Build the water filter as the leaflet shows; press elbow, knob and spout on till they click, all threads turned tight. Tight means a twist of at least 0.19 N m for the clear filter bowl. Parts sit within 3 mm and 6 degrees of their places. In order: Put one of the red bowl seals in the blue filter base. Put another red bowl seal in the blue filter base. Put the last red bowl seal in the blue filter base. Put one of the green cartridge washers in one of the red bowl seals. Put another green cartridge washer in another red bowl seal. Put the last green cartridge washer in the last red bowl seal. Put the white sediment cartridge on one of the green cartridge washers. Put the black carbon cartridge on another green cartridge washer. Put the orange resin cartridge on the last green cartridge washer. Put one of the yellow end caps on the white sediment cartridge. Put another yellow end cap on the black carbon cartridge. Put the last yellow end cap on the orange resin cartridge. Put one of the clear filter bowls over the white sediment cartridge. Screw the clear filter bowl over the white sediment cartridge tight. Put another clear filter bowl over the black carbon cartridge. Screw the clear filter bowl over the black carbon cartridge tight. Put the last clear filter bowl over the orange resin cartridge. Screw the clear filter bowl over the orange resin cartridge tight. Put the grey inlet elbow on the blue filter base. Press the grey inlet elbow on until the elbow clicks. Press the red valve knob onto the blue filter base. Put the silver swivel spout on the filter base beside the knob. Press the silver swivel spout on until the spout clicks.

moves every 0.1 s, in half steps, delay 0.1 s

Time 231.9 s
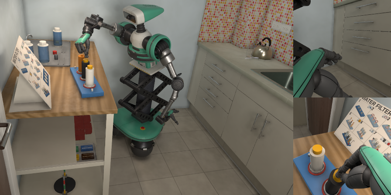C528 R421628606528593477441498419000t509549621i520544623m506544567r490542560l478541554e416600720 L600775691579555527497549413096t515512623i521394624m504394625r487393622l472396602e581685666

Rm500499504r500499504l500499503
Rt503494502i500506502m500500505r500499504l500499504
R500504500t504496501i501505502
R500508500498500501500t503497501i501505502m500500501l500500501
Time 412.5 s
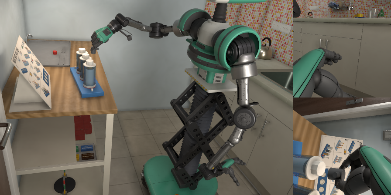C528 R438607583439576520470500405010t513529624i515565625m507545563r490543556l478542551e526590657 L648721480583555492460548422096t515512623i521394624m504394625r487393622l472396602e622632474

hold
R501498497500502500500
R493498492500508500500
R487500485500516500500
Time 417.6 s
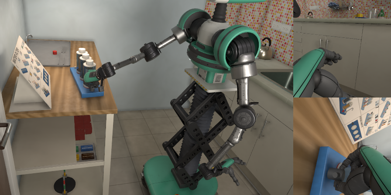C528 R439658565503578563400497508014t514526624i515567626m507545563r490543556l478542551e517608597 L648720480583555492460548422096t515512623i521394624m504394625r487393622l472396602e622632474

Rt501493500i500507500m500499504r500500503l501498502
Ri500506500m500498507r500499504l500499503
Rt501496500i500503500m500499509r500498507l501498506
hold
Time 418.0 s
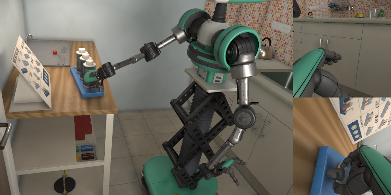C528 R439658565503578563400497508022t515520624i515573626m507543568r490542559l478541553e517609597 L648720480583555492460548422096t515512623i521394624m504394625r487393622l472396602e622632474

R498494501t500501500m500501505r500500504l500500503
R498484501m500500502r500500502l500500502
R498474501m500500502r500500502l500500502
R500472500
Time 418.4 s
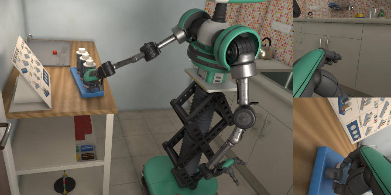C528 R438656566503578563400497508022t515521624i515573626m507543573r490541564l478540558e516608598 L648720480583555492460548422096t515512623i521394624m504394625r487393622l472396602e622632474

R500478500499494498500t500505500i500494500r500499502
R503488501496480497500
R502496503494470497500t500505500i500493500
R505500504492466498500t500504500i500493500
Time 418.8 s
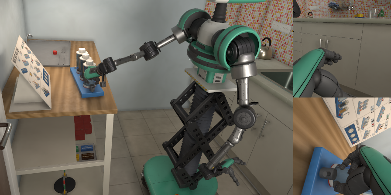C528 R438652565500579562400498502016t515524624i515569626m507543574r490540566l478540559e516608601 L648720480583555492460548422096t515512623i521394624m504394625r487393622l472396602e622632474

R504500503491464496500t500504500i501493500
R504500503491464496500t500504500i501493500e505502562
R502498503491466496500t500504500i501493500
R502498503492466498500t500504500i501494500
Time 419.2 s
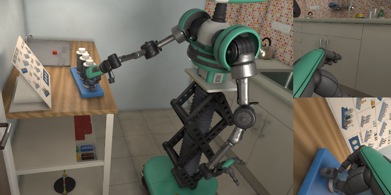C528 R439652566487582556402500478008t515529624i516561626m507543574r490540566l478540559e517611614 L648720480583555492460548422096t515512623i521394624m504394625r487393622l472396602e622632474

R502500503491464496500t500505500i501493500
R502498503491464496500t500505500i501494499
R502500503494472497500t500505500
Rt500505500
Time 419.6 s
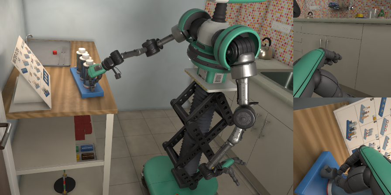C528 R439652566476586545412500452000t515535624i517552626m507543574r490540566l478540559e519610624 L648720480583555492460548422096t515512623i521394624m504394625r487393622l472396602e622632474

Rt500505500
Rt500505500
Rt500503499
R500498500498498501500t500503499i500498500
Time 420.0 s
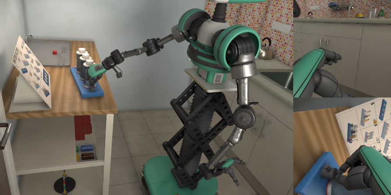C528 R439652566475586544414500449000t515539625i517552625m507543574r490540566l478540559e520610627 L648720480583555492460548422096t515512623i521394624m504394625r487393622l472396602e622632474

R502498499498484501500t500497499i499503500
R503498501497472499500t500487501i499514501
R501498502500476500500t500481500i498522500
Rt500483500
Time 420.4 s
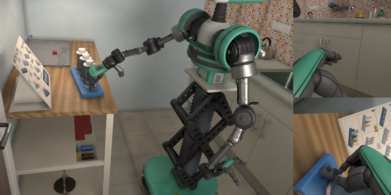C528 R439652566471587540419500441000t515536624i516555626m507543574r490540566l478540559e521609630 L648720480583555492460548422096t515512623i521394624m504394625r487393622l472396602e622632474

Ri499511499
R500500500
hold
hold
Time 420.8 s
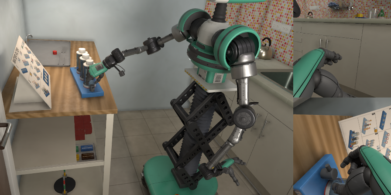C528 R439652566468587539422500438024t515519624i515574625m507543574r490540566l478540559e521609631 L648720480583555492460548422096t515512623i521394624m504394625r487393622l472396602e622632474

R502508499499500498500
R503516498
R503528498
R502530499
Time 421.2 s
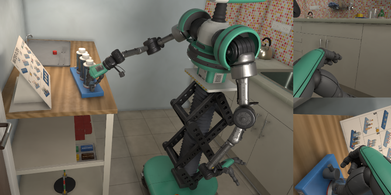C528 R439654565469587539422500438025t515519624i515575625m507543574r490540566l478540559e521609631 L648720480583555492460548422096t515512623i521394624m504394625r487393622l472396602e622632474

R502522499
hold
R500500500
Rt500504500i500497500
Rt500506500i500495500
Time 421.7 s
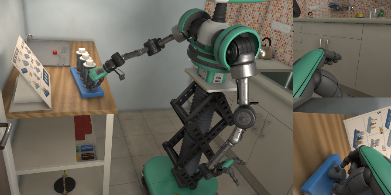C528 R439658565469587539422500438025t515519624i515575625m507543574r490540566l478540559e522611630 L648720480583555492460548422096t515512623i521394624m504394625r487393622l472396602e622632474

Rt500506500i500495500
Rt500505500i500495500
Rt500504500i500495500
Rt500504500i500495500
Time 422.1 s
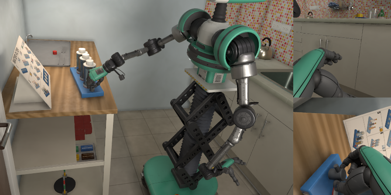C528 R439658565469587539422500438016t515525624i515570625m507543574r490540566l478540559e522611630 L648720480583555492460548422096t515512623i521394624m504394625r487393622l472396602e622632474

Rt500504500i500495500
Rt500507498i501492498
Rt502524492i504476491m500500497r500501498l501500498
Rt504538482i507463481r500500497
Rt505541479i508461478m500500497l501500497
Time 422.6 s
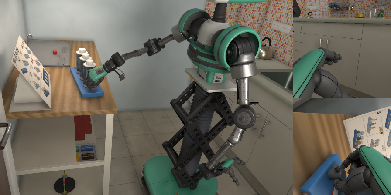C528 R439658565469587539422500438012t515528624i515566626m507543574r490540566l478540559e522611630 L648720480583555492460548422096t515512623i521394624m504394625r487393622l472396602e622632474

Rt505542479i508460478m500500497r500500497
Rm500500497r500500497l500500498
Rm500500497r500500497l500500498
Rm500500497r500500497l500500498
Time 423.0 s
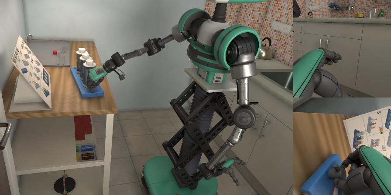C528 R439658565469587539422500438009t515530624i515565625m507543569r490540562l479540556e522611630 L648720480583555492460548422096t515512623i521394624m504394625r487393622l472396602e622632474

hold
R500500500500502500500m500500497r500501497l500501498
R500500500500506500500
R499500498500510500500m500500497l500501498
